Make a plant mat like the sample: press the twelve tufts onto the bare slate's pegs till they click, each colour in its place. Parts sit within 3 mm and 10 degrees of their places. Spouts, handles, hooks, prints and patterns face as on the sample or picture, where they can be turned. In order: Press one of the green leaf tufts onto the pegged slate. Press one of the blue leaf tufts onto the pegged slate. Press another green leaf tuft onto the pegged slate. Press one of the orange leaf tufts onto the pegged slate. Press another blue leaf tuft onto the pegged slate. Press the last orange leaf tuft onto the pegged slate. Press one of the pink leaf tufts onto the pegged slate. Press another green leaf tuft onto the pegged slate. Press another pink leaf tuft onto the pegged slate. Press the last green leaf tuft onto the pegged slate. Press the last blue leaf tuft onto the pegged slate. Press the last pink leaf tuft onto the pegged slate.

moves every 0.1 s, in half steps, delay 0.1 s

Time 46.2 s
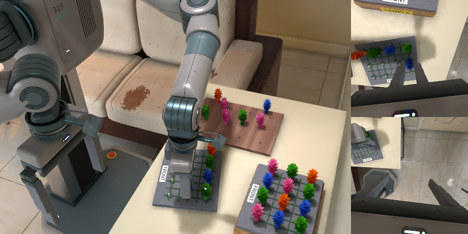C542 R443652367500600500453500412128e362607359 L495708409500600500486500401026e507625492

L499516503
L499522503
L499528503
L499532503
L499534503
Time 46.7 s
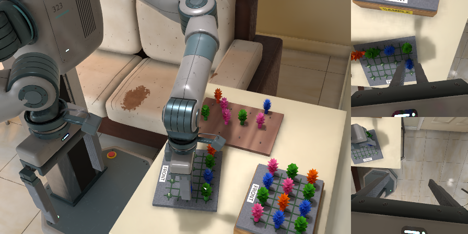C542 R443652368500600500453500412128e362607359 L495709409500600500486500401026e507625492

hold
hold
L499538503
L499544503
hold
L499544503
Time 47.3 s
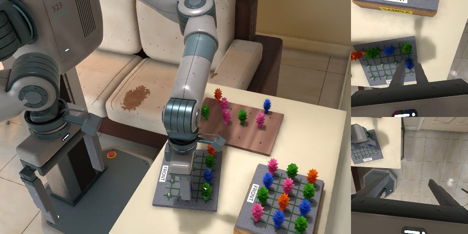C542 R443652368500600500453500412128e362608359 L495709409500600500486500401026e506626491

hold
hold
L499522503
L499504503500500500510
L499500503
hold
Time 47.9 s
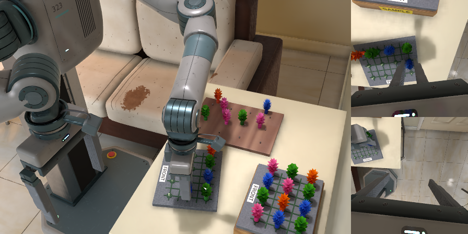C542 R443652367500600500453500412128e362608359 L495709409500600500485500401026e506626492

hold
L497486507
L497478507
L499464503
L502434506
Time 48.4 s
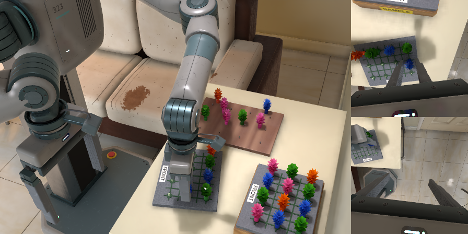C542 R443652367500600500453500412128e362607359 L495709409500600500485500401036e507625492

L503412517
L512418554500502500500
L521442593500504500506e566452574
L529472621500506500500
L534488632
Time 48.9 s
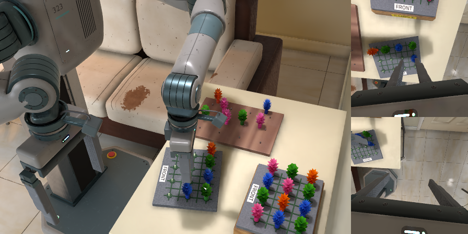C542 R443652367500600500453500412128e362607359 L497695416501600500485500401042e514615499

L533498635501506502500
L533498635501506502500
L531500636501508502500
L532500638501508502500
L532500638501508502500
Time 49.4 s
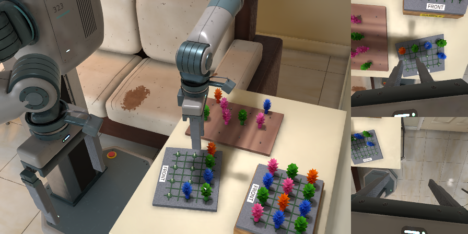C542 R443652367500600500453500412128e362607359 L504693443501600499480499402042e530611523

L534500637503508501500
L534500637503508501500e531490625
L534500637503508501500
L534500637501508502500
L531500636501508502500
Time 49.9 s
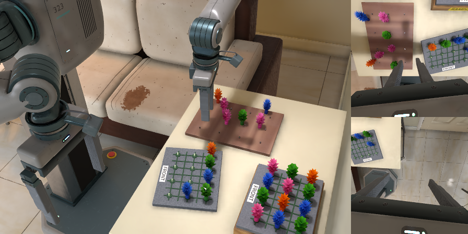C542 R443652367500600500453500412128e362608359 L512693471500600499474500403042e539609551

L532502633
L530502630502506499500
L526508613e493500613
L522514595502504499500
L514522564
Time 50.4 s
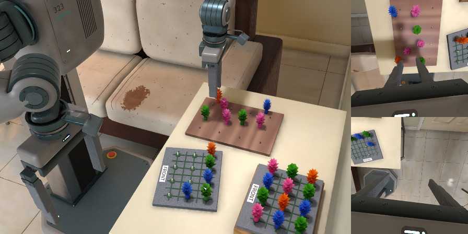C542 R443652367500600500453500412128e362608359 L519694498500600499470499405042e540610579

L508524540501502502500
hold
hold
L499502503
hold
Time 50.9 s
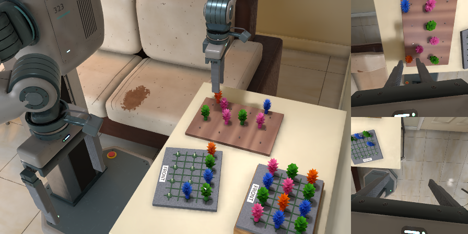C542 R443652367500600500453500412128e362608359 L521698507500600500469500405042e539612588

hold
hold
L499512503
L500526504
L500546504
L502556503
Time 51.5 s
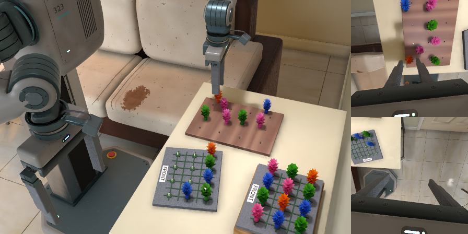C542 R443652367500600500453500412128e362608359 L522701507500600500469500405042e540613588

L499554503
L499540503
L498522501
hold
L498502501
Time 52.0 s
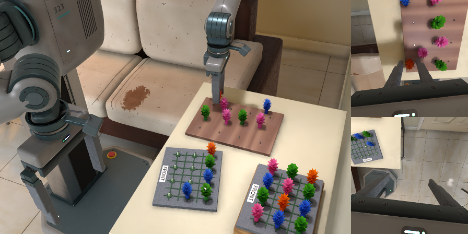C542 R443652367500600500453500412128e362608359 L522710507500600500469500405042e540619587

L499500503499500498460
L499500503500500500460
L499498503500500500464
hold
hold
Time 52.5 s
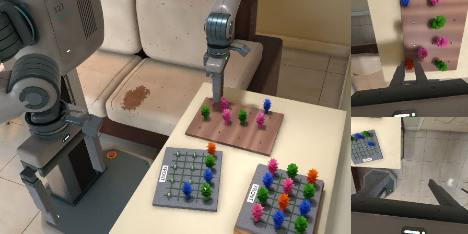C542 R443652367500600500453500412128e362608359 L522710507500600500469500405026e540619587

hold
L499484503
L498464501
L498430501e498458501
L496404493e499440498
L488402465500498500500
L478418431500496500500
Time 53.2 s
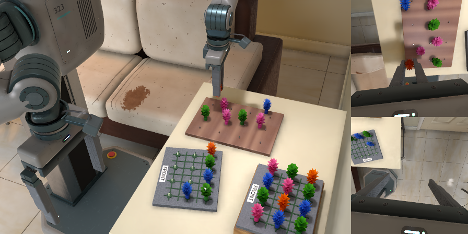C542 R443652367500600500453500412128e362608359 L522701507500600500469500405026e540614588

L470450396500494500500
L466474378500492500500
L463492370500492500500e500496354
L462498368500492500500e493496358
L462498368497492499500
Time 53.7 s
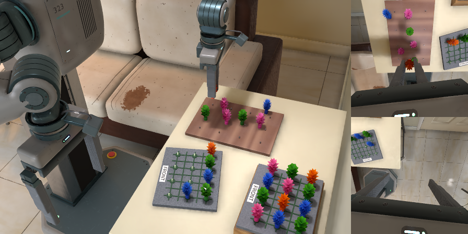C542 R443652367500600500453500412128e362608359 L516690486500600501473501404026e541607566

L460498369497492499500
L460498369497492499500
L462498368497492499500
L462498368497492499500
L462498368497492499500
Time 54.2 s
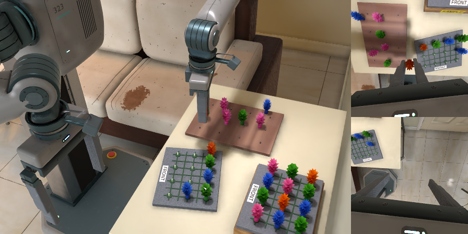C542 R443652367500600500453500412128e362608359 L508690458500600501478501402026e535608537

L461498371499492498500
L463500374499492498500e437508381
L467504388499494498500
L474510406497496499500
L481514436
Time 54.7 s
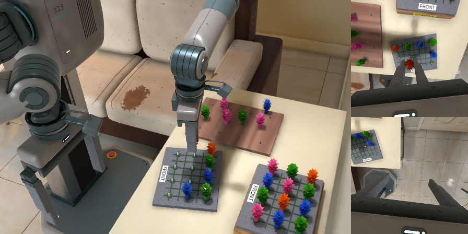C542 R443652367500600500453500412128e362608359 L499690431500600501484501401026e523610511

L491518463497498499500
L496514486
L498508497
hold
hold
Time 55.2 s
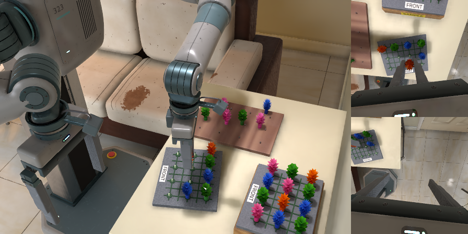C542 R443652367500600500453500412128e362608359 L497693422500600500485500401026e518613504

hold
L501512502
L501526502
L501544502
L499552503
L499552503
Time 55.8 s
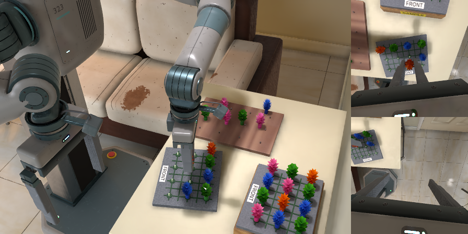C542 R443652367500600500453500412128e362608359 L497697421500600500485500401026e517615503

L499546503
L499534503
L498526501
L498518501
L499514503
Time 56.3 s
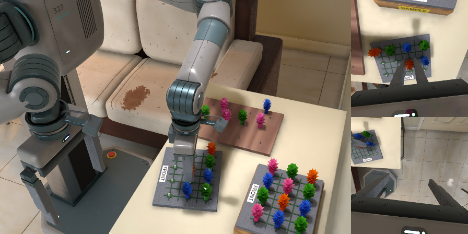C542 R443652367500600500453500412128e362608359 L497707421500600500485500401026e517621502

L498514504
L499516503
L499516503
L499520503
L499526503
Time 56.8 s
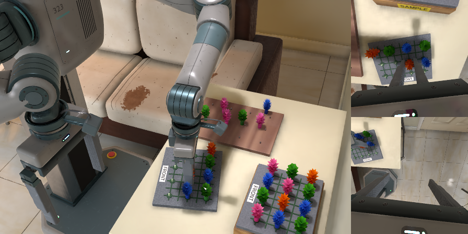C542 R443652367500600500453500412128e362608359 L497709421500600500485500401026e517623502

L499532503
hold
hold
hold
L499540503
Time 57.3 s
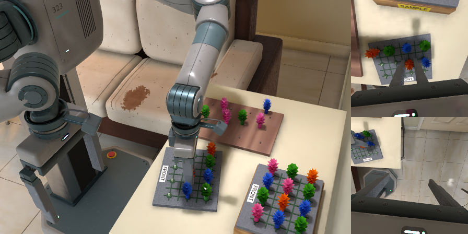C542 R443652368500600500453500412128e362608359 L497709421500600500486500401026e516623502

L499544503
L499546503
hold
hold
L499522503
L499504503500500500510
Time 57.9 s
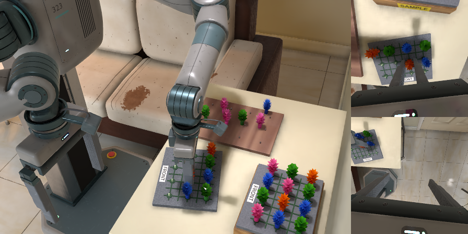C542 R443652368500600500453500412128e362608359 L497709421500600500485500401026e516624502

L499500503
L498494501
hold
L497486507
L498480504
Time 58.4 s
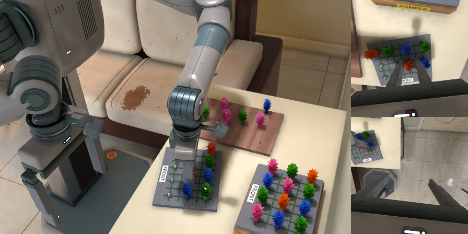C542 R444652367500600500453500412128e362608359 L497710421500600501485501401036e517623502

L501466502
L502436506
L506414517
L522416550
L539442584500500500506
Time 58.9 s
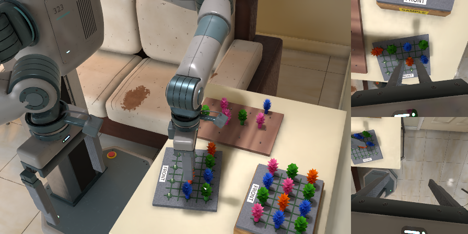C542 R443652367500600500453500412128e362608359 L497701422500600500485500401036e518617503

L551470612
L558488622
L560496625e557484617
L557500625e550488617
L557498625
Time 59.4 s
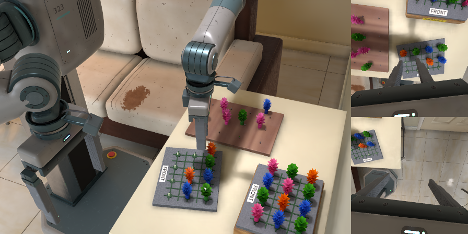C542 R444652367500600500453500412128e362608359 L508693443500600500485500401042e530611524

L558500626
L559500624
L557502620
L548508607
L539514589
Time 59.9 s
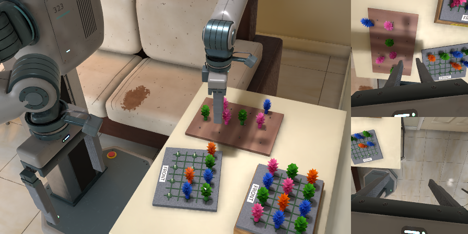C542 R443652367500600500453500412128e362608359 L521693468500600500485500401042e539610550

L526520559
L515522535
L505516516
L503510508
hold
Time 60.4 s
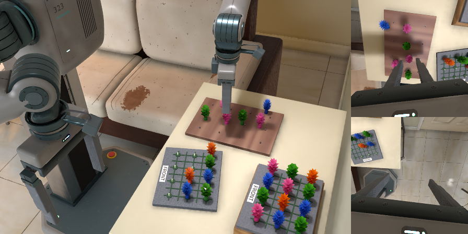C542 R443652367500600500453500412128e362608359 L527697480500600500485500401042e541612562

L499500503
hold
hold
L499512503
L499526503e501514497
L499548503e500522493
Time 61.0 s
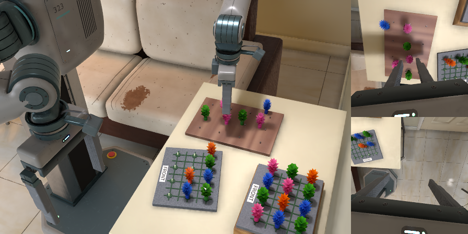C542 R443652367500600500453500412128e362608359 L527698480500600500485500401042e541613562

L499558503e502532492
L499554503e500530493
L498538501e500528496
L499522503e500516496
hold
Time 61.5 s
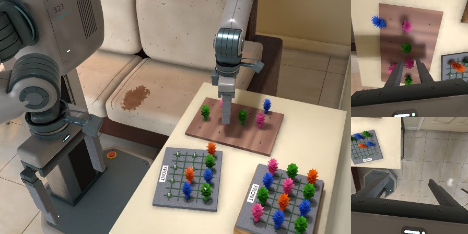C542 R443652367500600500453500412128e362608359 L527708480500600500485500401042e541618561

hold
L498498501499500498460
L498498501499500498460
L498498501500500500474
hold
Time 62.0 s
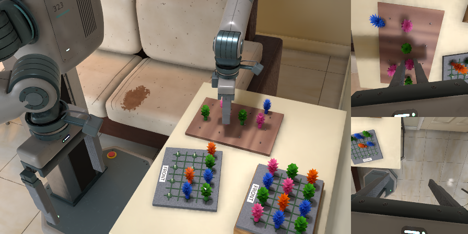C542 R443652367500600500453500412128e362607359 L527710480500600500485500401026e541619561

hold
L499498503
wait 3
L499482503
L499464503
L498428501
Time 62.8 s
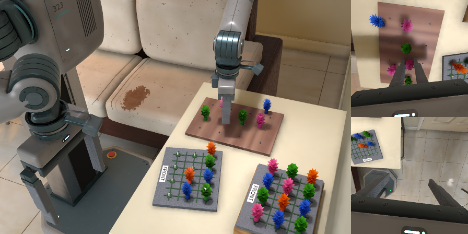C542 R443652367500600500453500412128e362607359 L527709480500600500485500401026e541618561

L494404494
L480400468
L461418437500500500500
L441450407e483472395
L432476389e477488377
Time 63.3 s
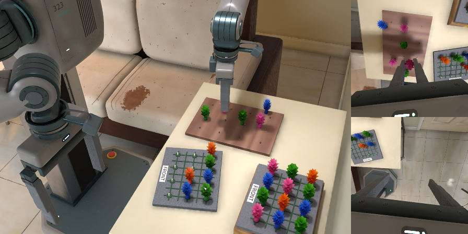C542 R443652368500600500453500412128e362607359 L524693476500600500485500401026e540609558

L428492382e470498370
L427496380e464506371
L429498384e458508373
L431500387e453510381
L437504400e454510397
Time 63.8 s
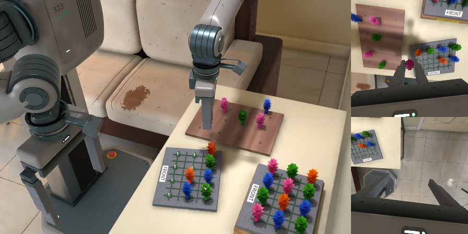C542 R443652367500600500453500412128e362608359 L509690451500600501485501401026e533608531

L447510415
L464514442
L479518466
L489514486
hold
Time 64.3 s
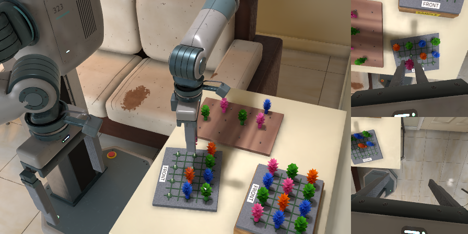C542 R443652367500600500453500412128e362608359 L499692435500600501485501401026e525610514

hold
hold
L499512503
L501528502
L501546502
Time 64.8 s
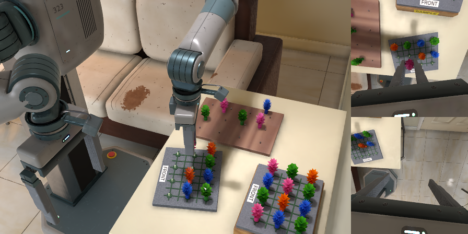C542 R443652367500600500453500412128e362608359 L498694434500600500485500401026e525611514

L499554503
L499552503
L499544503
L499534503
L499524503
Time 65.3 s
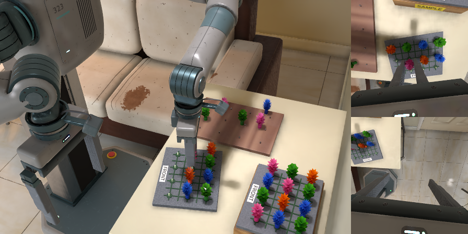C542 R443652367500600500453500412128e362608359 L499705434500600500485500401026e524618513

L499518503
L499516503
L499514503
L499514503
L499514503
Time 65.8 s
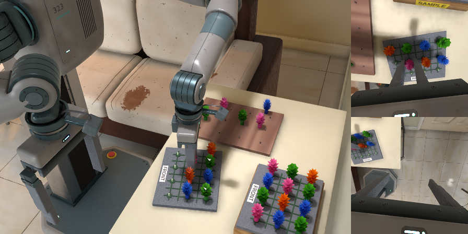C542 R443652367500600500453500412128e362608359 L499709434500600500485500401026e524621512

L499520503
L499526503
L499532503
hold
hold
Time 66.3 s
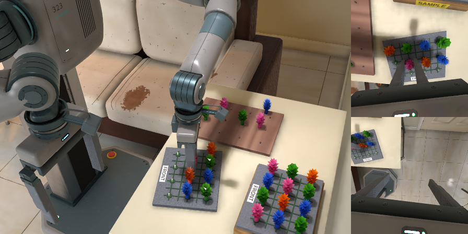C542 R443652368500600500453500412128e362608359 L499709434500600500485500401026e524621512

hold
L499538503
L499544503
L499546503
hold
hold
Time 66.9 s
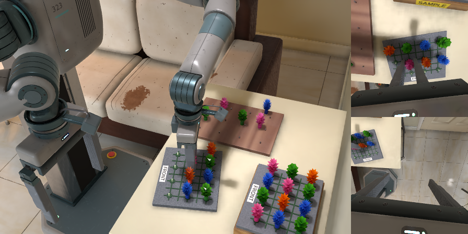C542 R443652368500600500453500412128e362608359 L499709434500600500485500401026e524622512

L499522503
L499504503498500501510
L499500503
L498484501
L496468505
L497458507
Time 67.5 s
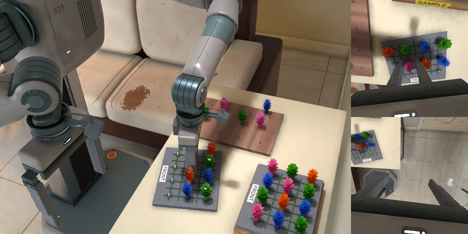C542 R444653367500600500453500412128e362608359 L499710433500600500485500401036e524622512

L500432507
L503414517
L510420550
L519442590500500500506
L525470622e547470601
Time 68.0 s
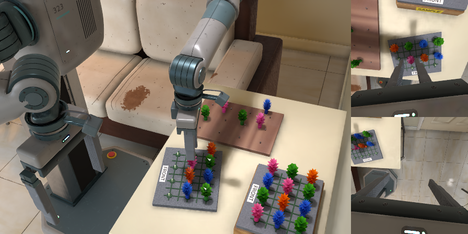C542 R443652367500600500453500412128e362608359 L499697436500600500485500401036e526613516

L528486634
L527496637
L526500635
L525502633
L525502631
